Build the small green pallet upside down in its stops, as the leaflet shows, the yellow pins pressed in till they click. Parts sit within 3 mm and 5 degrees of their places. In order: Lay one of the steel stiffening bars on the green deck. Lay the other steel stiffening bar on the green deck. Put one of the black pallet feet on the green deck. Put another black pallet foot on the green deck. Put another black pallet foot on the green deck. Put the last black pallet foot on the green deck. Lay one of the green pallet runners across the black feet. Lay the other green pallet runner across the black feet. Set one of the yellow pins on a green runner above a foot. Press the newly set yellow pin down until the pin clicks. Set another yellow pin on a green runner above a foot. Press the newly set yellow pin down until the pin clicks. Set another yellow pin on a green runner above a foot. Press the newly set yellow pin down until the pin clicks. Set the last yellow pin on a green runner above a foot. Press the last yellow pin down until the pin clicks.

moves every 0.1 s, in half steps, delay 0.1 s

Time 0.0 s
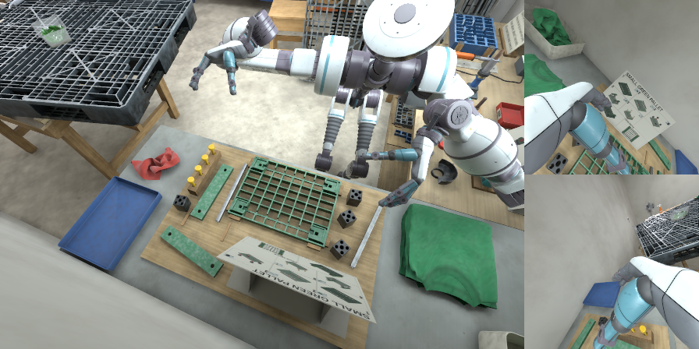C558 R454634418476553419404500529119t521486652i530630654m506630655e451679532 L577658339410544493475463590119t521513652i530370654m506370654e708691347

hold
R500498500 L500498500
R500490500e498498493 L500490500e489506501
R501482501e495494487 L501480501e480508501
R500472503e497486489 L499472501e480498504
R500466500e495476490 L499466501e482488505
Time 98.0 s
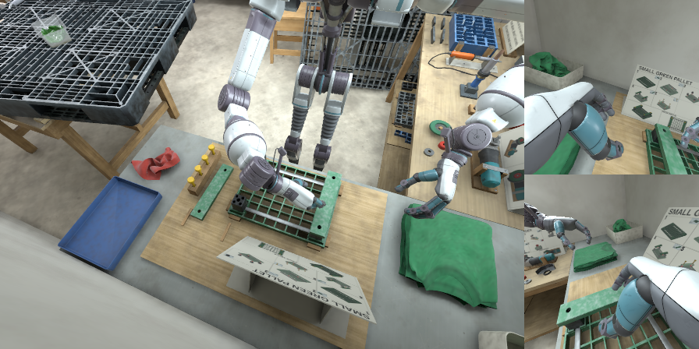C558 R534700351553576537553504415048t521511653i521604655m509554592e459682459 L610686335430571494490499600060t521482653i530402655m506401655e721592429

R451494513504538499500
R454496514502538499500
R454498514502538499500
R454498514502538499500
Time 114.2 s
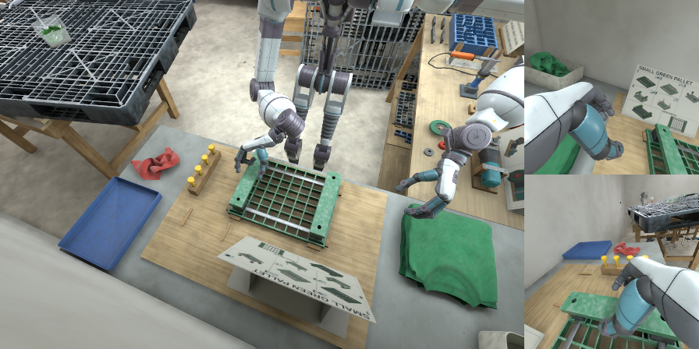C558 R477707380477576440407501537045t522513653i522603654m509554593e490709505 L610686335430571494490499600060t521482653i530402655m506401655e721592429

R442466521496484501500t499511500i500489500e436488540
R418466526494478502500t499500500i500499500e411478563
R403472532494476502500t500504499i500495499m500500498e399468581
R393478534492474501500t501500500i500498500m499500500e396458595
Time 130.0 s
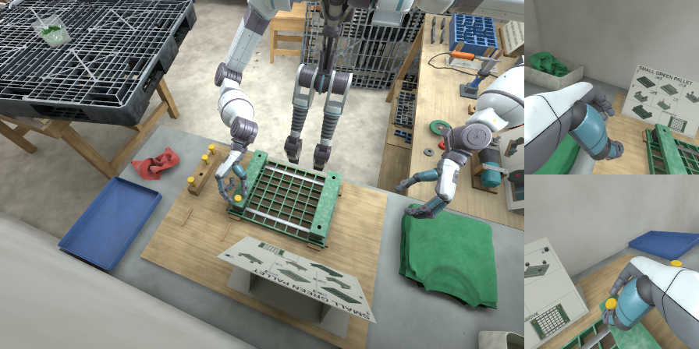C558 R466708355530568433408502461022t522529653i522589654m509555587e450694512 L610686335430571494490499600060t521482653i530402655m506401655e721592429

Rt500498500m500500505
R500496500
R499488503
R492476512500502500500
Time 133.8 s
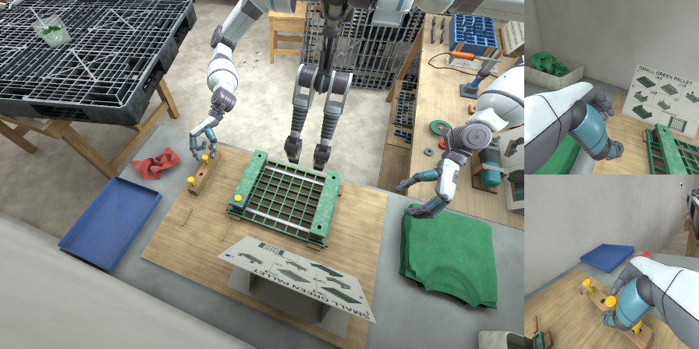C558 R428712406510567427401500487021t521529653i522587654m509555592e443677564 L610686335430571494490499600060t521482653i530402655m506401655e721592429

Rt500505500i500496500
Rt500504500i500497500
Rt500504500i500497500
Rt500504500i501496500
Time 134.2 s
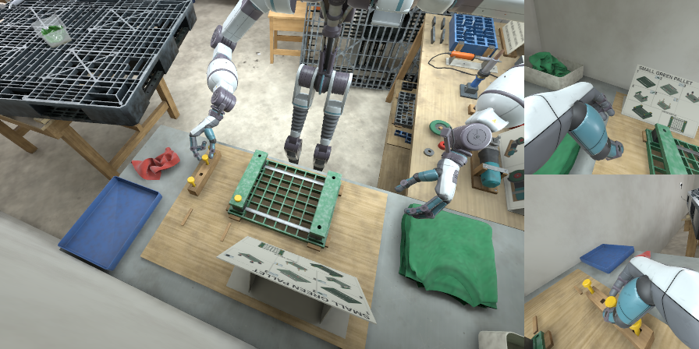C558 R428712406510567427401500487013t522536653i523583655m509555592e443677564 L610686336430571494490499600060t521482653i530402655m506401655e721592429

Rt500504500
Rt500503499i500497499
Rt500508497i500493498m500500497
Rt501512496i502489497m500499496
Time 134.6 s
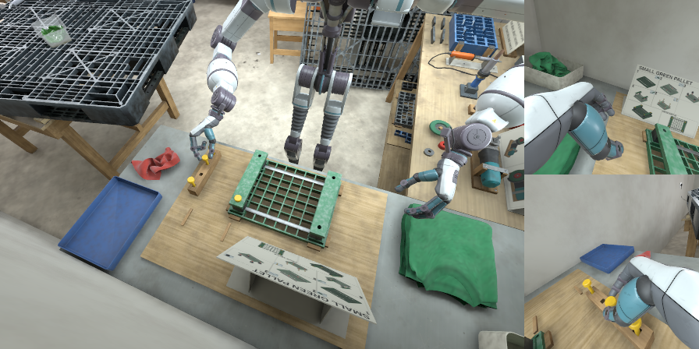C558 R428712406510567427401500487011t522537653i523582655m509555592e443677564 L610686336430571494490499600060t521482653i530402655m506401655e721592429

Ri502489497
R500496500m500500496
R500490500i501488497m500500496
R500478500m500500496
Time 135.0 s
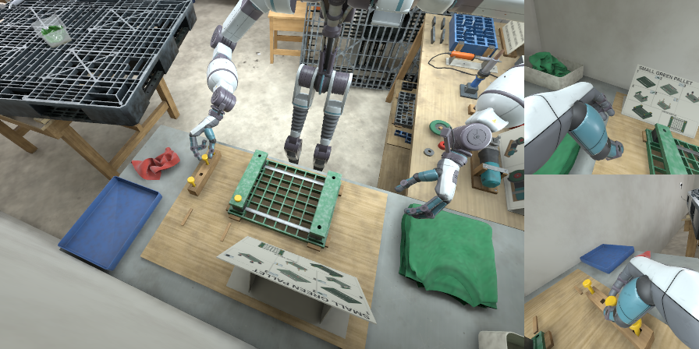C558 R428711406510567427401500487009t521538653i523581654m509554586e443677564 L610686336430571494490499600060t521482653i530402655m506401655e721592429

R500464500m500500496
R499450498e475480497
R502440499500498500500m500500496e466472496
R506432500500494500500e460464497
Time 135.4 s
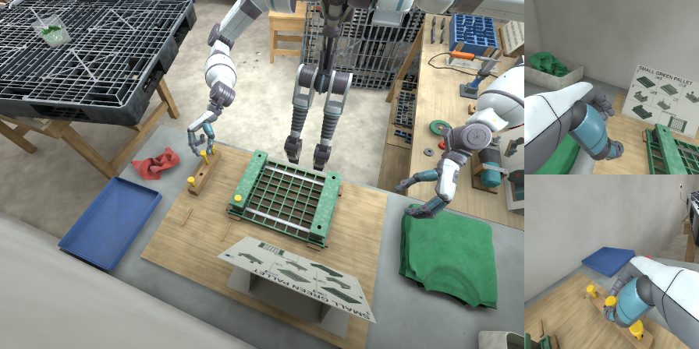C558 R428701405510567427401500486009t521538653i523581654m509554582e438673563 L610686335430571494490499600060t521482653i530402655m506401655e721592429

R519428499502488499500e455458501
R535424497500478500500m500501498e449444501
R556432499500470500500e446434504
R575444500500466500500e449436501
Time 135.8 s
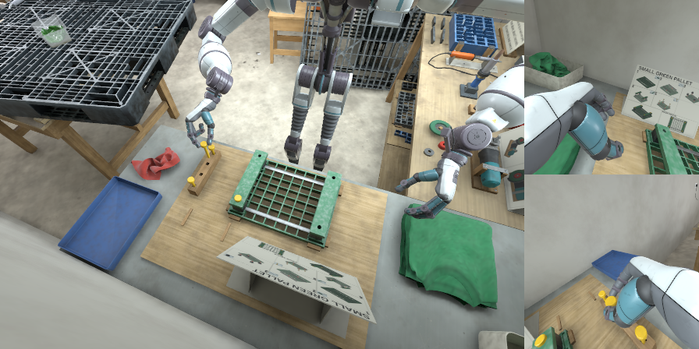C558 R436686405521568429404500472010t521538653i523581654m509555579e428662564 L610686335430571494490499600060t521482653i530402655m506401655e721592429

R589454497500464500500e455446494
R599468495500462500500e462458487
R604480495499462498500e469468482
R606490496499460498500
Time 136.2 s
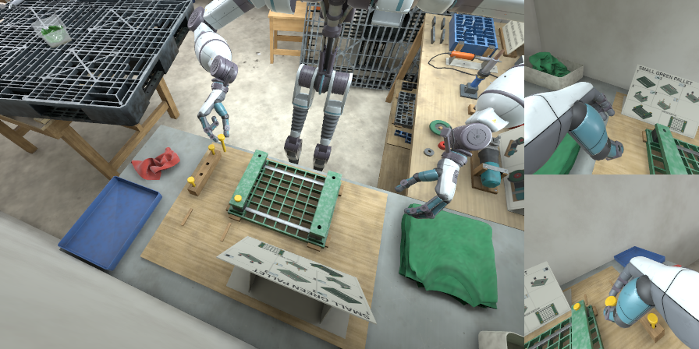C558 R455679405536568436413500451010t521538653i523581654m509555578e422655562 L610686336430571494490499600060t521482653i530402655m506401655e721592429

R606500496499460498500
R600512497499462498500
R588524495499466498500
R569528496500472500500e492504475
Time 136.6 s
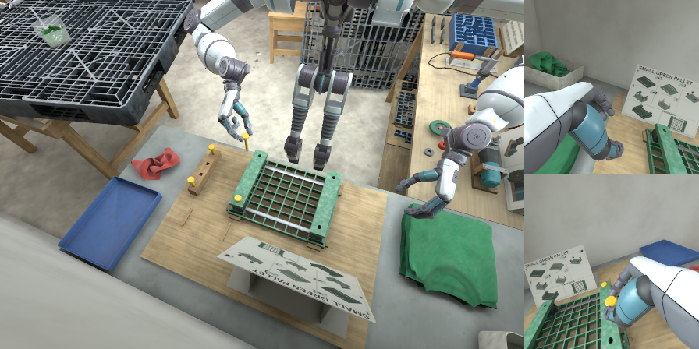C558 R479680405553568450431500427010t521538653i523581654m509555578e418654555 L610686336430571494490499600060t521482653i530402655m506401655e721592429

R546528497500478500500e493498481
R523522499499486498500e496496489
R509512501501494497500
hold
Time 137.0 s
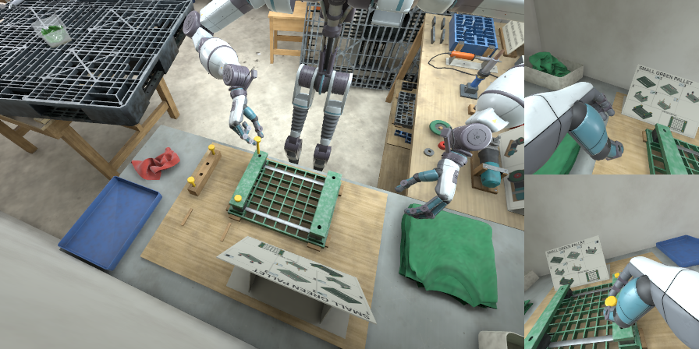C558 R486685405559568456439501421010t521538653i523581654m509555578e417654552 L610687336430571494490499600060t521482653i530402655m506401655e721592429

hold
hold
R500504500
R501506502498500501500
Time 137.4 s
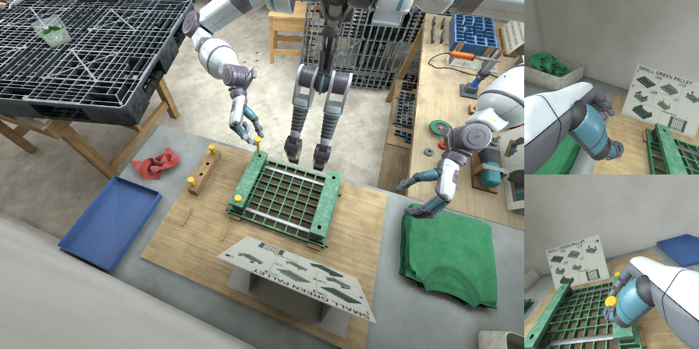C558 R486685405559568456439501420010t521538653i523581654m509555578e417654552 L610686336430571494490499600060t521482653i530402655m506401655e721592429

R501506502
R501508502
R500512500
R500518500
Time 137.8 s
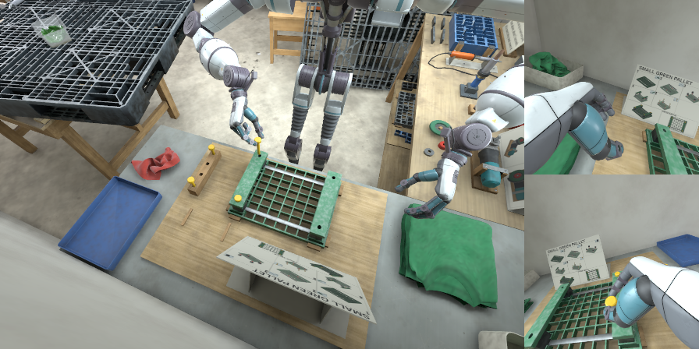C558 R486687405559568455440500420010t521538653i523581654m509555578e418655553 L610686336430571494490499600060t521482653i530402655m506401655e721592429

R500522500
R502526499
R502530499
R500532500
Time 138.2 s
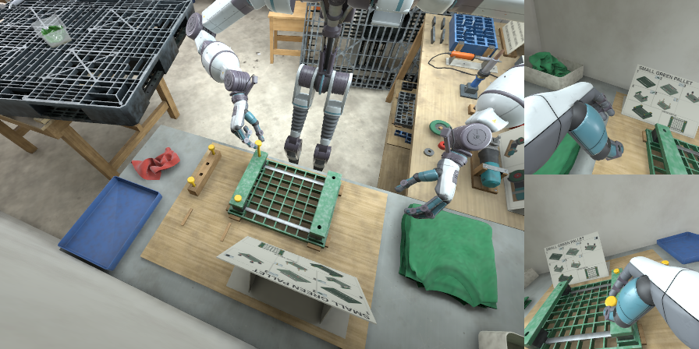C558 R486692405559568455440500420010t521538653i523581654m509555578e421658554 L610686336430571494490499600060t521482653i530402655m506401655e721592429

R498534501
R500530500
R500520500t503511497m500501500
hold
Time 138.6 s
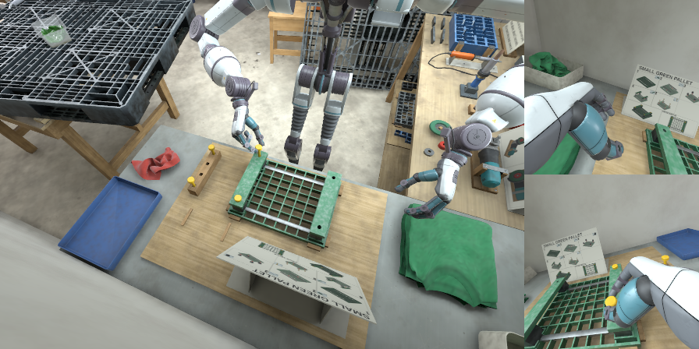C558 R486698405559567455440500420010t522538653i523581654m509556578e423661555 L610686336430571494490499600060t521482653i530402655m506401655e721592429

hold
Rt501510498
Rt500508498i501491498
Rt500503499i500497499
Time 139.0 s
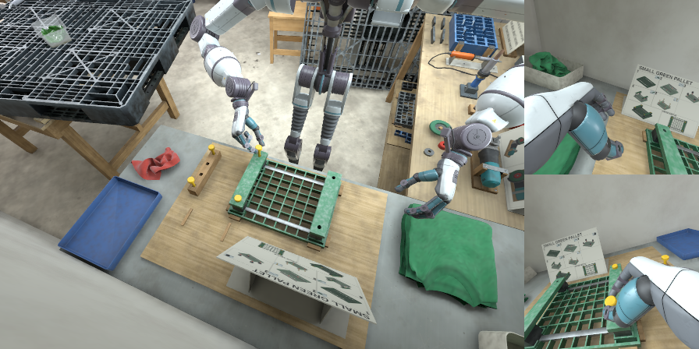C558 R486698405559567455440500420010t523538653i523581654m509556578e423661556 L610686336430571494490499600060t521482653i530402655m506401655e721592429

Rt500500499i500501500
Rt500499500
Ri500501500
Rt500499500i500501500
Rt500498500i500503500
Rt500497500
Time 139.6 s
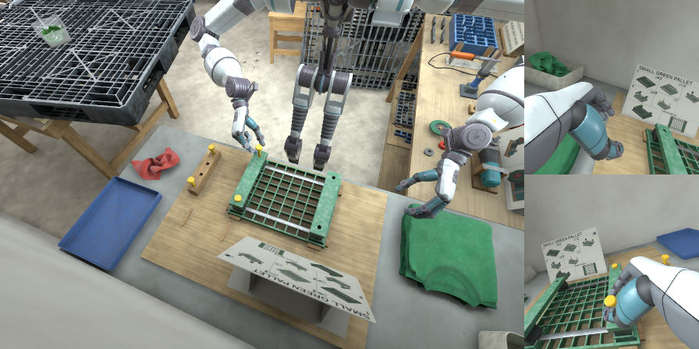C558 R486698405559568455439500420014t523536653i523583654m509556578e423661556 L610686336430571494490499600060t521482653i530402655m506401655e721592429

Rt500497500m500499502
Rt499496500m500499507
R500496500m500500507
R500484500m500500507
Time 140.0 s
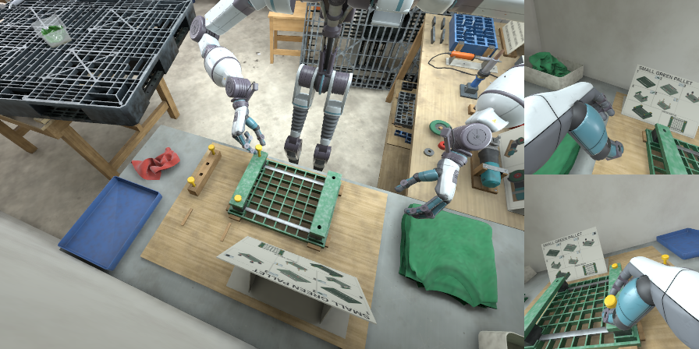C558 R486698405559568455439500420018t523532653i523585654m509555581e423661556 L610686336430571494490499600060t521482653i530402655m506401655e721592429

R501472502i499501500m499500507
R506472510m499499506e490484502
R514482518m500500503e496488510
R518492523m500500502e505496517
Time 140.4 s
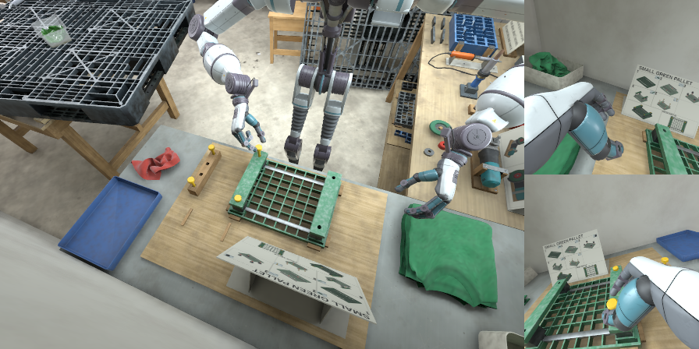C558 R487694406559568455439500420020t522531653i522586654m508555591e422659555 L610686335430571494490499600060t521482653i530402655m506401655e721592429

R517502526e509498522
R511510517e509502516
R505516507e507506508
R499522498t499499501e508510503
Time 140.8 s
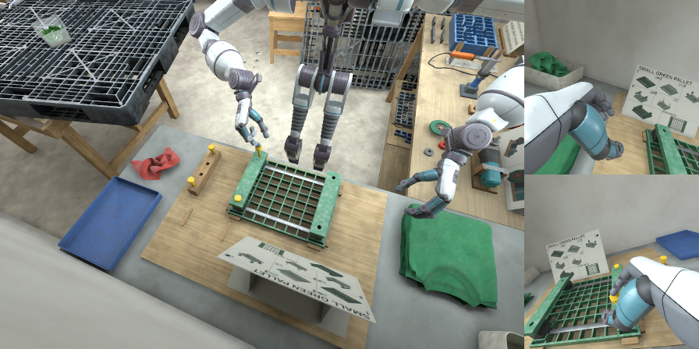C558 R490693411559568455439500420020t522531653i522587654m508555592e423658559 L610686336430571494490499600060t521482653i530402655m506401655e721592429

R499530496i499501501e509510501
R499534496e509512501
R499532498e509512501
R500532500i498504501e506510500
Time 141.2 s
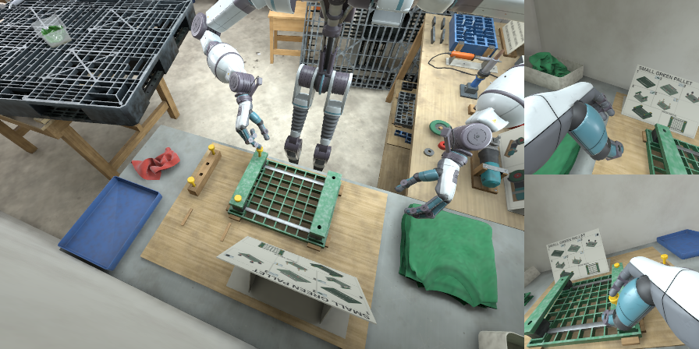C558 R490697410559567454440498420019t521530654i524583654m508555592e425660560 L610686336430571494490499600060t521482653i530402655m506401655e721592429

Ri497504501
hold
Ri497504500
hold
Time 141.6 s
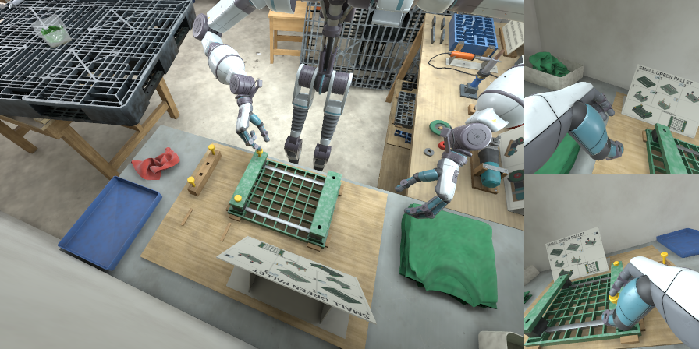C558 R490699410559567454440498420020t521529654i523585655m508555592e426661560 L610686336430571494490499600060t521482653i530402655m506401655e721592429

Ri497504500
R498514501
R496522501
R494532502i497503500
R496536500
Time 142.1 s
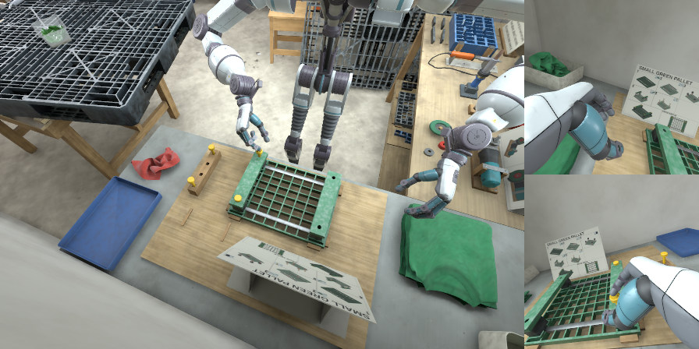C558 R490700410558567454440498420021t521529654i523586655m508555593e426661561 L610686336430571494490499600060t521482653i530402655m506401655e721592429

R497538499
R499538498
R499536498
R499530498
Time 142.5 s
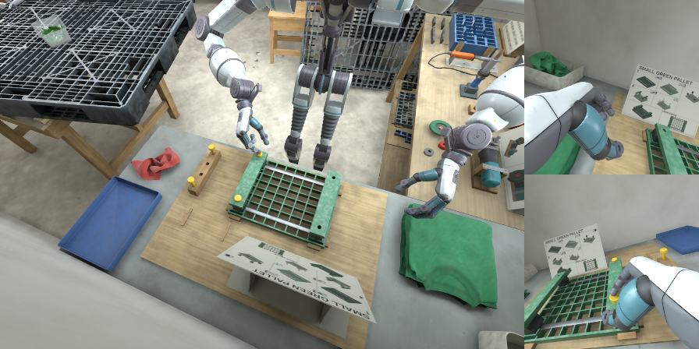C558 R490705410559567454440498420021t521529654i522586654m508555593e428663562 L610686336430571494490499600060t521482653i530402655m506401655e721592429

R499524498
R499524498
R499524498i497505501
hold
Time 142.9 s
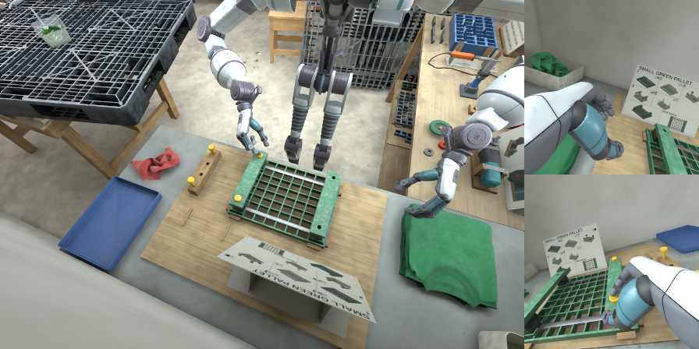C558 R489706410558567454440497420020t521529654i523584654m508555593e429664562 L610686336430571494490499600060t521482653i530402655m506401655e721592429

Ri496506502
Ri496507502
R499522498
R499514496507500497500i495508501
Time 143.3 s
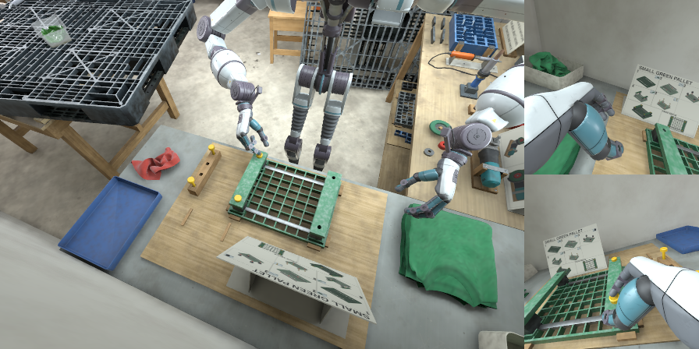C558 R489706410558567453440497420020t521529654i523584655m508555593e429664562 L610686336430571494490499600060t521482653i530402655m506401655e721592429

R497504493509500496500i495509501
R490500480509500496500
R482498471507500497500
R483508473i496507500
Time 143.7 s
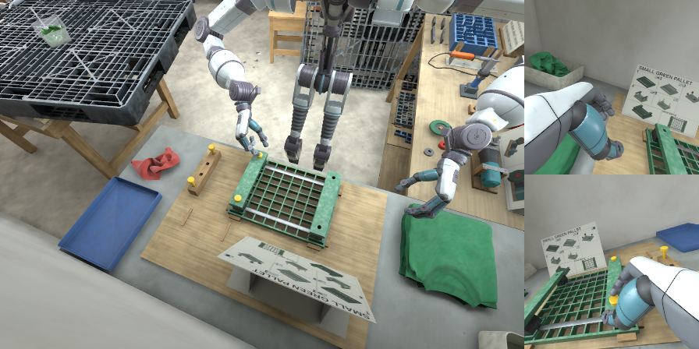C558 R488706407559567456440501420024t521529654i521592656m508555593e426663558 L610686336430571494490499600060t521482653i530402655m506401655e721592429

R489516483i500497499e493502481
R496520495i501494499e499504492
R498514501i501494499e502504499
R500508500e503502501
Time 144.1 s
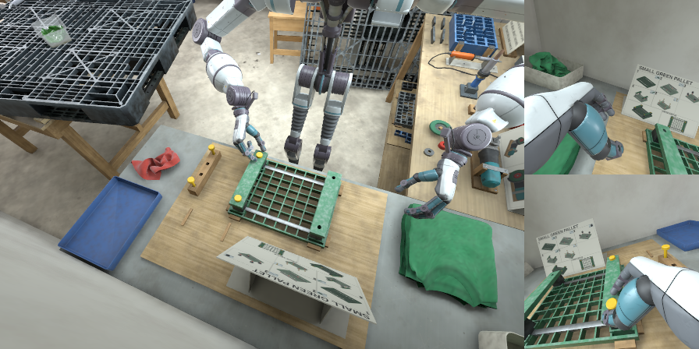C558 R486709405560567457440502420022t521529654i522589655m508555592e425663555 L610686335430571494490499600060t521482653i530402655m506401655e721592429

hold
Ri500498499
hold
Rt500503500i500497500
